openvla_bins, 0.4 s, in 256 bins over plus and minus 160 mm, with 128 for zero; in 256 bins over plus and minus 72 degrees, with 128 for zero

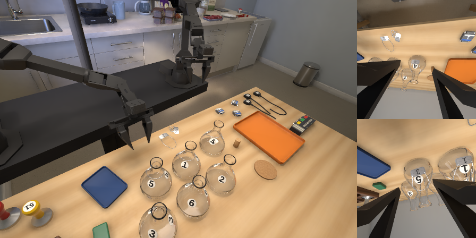R -131 82 590, 30 95 11, 81 -32 49, 57. L 82 -169 768, 4 96 26, 95 -11 28, 56. Camera 591, 9 -74 -67

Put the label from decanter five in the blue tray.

141 153 130 124 124 131 220 128 128 128 128 128 128 217
